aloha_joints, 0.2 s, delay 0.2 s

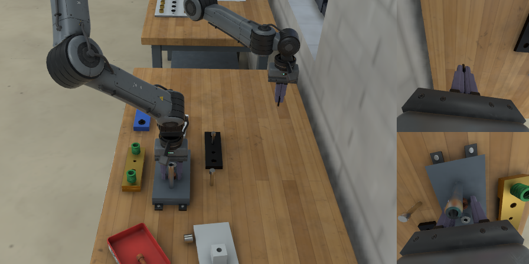R joints 45 32 -106 87 -44 -34 2, 292 -170 44, 0 0 -100, -72 -69 0, 36. L joints -9 0 -3 99 41 -90 89, 360 281 142, 0 0 -100, -80 -60 0, 5. Torso joints 730. Base. Camera 991 -834 963, -53 59 -62, 73 68 2
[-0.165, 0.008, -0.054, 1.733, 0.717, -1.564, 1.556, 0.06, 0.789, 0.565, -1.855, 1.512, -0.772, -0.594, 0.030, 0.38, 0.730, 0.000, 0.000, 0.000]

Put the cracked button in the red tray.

[-0.165, 0.009, -0.055, 1.733, 0.717, -1.564, 1.556, 0.00, 0.788, 0.565, -1.855, 1.512, -0.772, -0.594, 0.030, 0.00, 0.730, 0.000, 0.000, 0.000]
